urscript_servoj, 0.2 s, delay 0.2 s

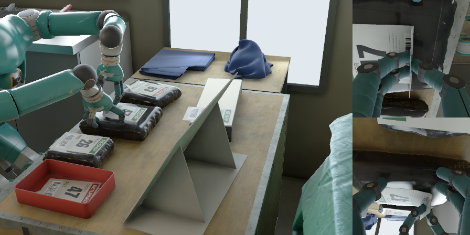R joints 101 64 -56 94 105 -73 -138, 565 -89 65, -2 52 -86, -99 -13 -6, 70, tips 0 -44 146, 12 43 147, -12 43 146. L joints 122 39 -70 81 -81 98 -110, 527 4 84, -13 0 -99, -99 1 13, 0, tips 0 6 145, 12 -6 146, -12 -6 146. Torso joints 284. Base. Camera 1160 -1232 713, -27 85 -45, 96 29 -3
servoj([1.7557, 1.1142, -0.9798, 1.6407, 1.8370, -1.2713, -2.4144]) # right
rq_move(114) # right
set_thumb([0.000, -0.044, 0.146]) # right
set_index([0.012, 0.043, 0.147]) # right
set_middle([-0.012, 0.043, 0.146]) # right
servoj([2.1260, 0.6792, -1.2188, 1.4202, -1.4206, 1.7167, -1.9276]) # left
rq_move(255) # left
set_thumb([0.000, 0.006, 0.145]) # left
set_index([0.012, -0.006, 0.146]) # left
set_middle([-0.012, -0.006, 0.146]) # left
set_torso([0.284])
set_base([0.000, 0.000, 0.0000])

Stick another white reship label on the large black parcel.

servoj([1.7379, 1.0991, -1.0031, 1.6382, 1.8066, -1.2541, -2.4071]) # right
rq_move(107) # right
set_thumb([0.000, -0.045, 0.146]) # right
set_index([0.012, 0.037, 0.147]) # right
set_middle([-0.012, 0.051, 0.148]) # right
servoj([2.1266, 0.6760, -1.2199, 1.4087, -1.4217, 1.7170, -1.9362]) # left
set_thumb([0.000, -0.006, 0.138]) # left
set_index([0.012, 0.003, 0.142]) # left
set_middle([-0.012, 0.003, 0.141]) # left
set_base([0.000, 0.000, -0.0002])
